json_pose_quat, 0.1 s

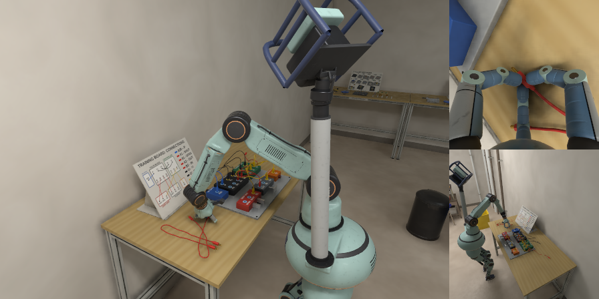R 461 53 825, 11 -55 -83, -16 81 -56, 10, tips 0 -12 131, 12 5 131, -12 5 131. Base. Camera -208 976 1661, 49 -78 -39, -85 -53 0
{"arm": {"position": [0.461, 0.053, 0.825], "rotation": [0.027, -0.091, 0.951, -0.294], "gripper": 0.010, "thumb": [0.000, -0.012, 0.131], "index": [0.012, 0.005, 0.131], "middle": [-0.012, 0.005, 0.131]}, "base": [0.000, 0.000, 0.000]}

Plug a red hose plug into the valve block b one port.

{"arm": {"position": [0.461, 0.051, 0.822], "rotation": [0.026, -0.091, 0.950, -0.297], "gripper": 0.000, "thumb": [0.000, -0.010, 0.131], "index": [0.007, 0.004, 0.129], "middle": [-0.006, 0.004, 0.129]}}
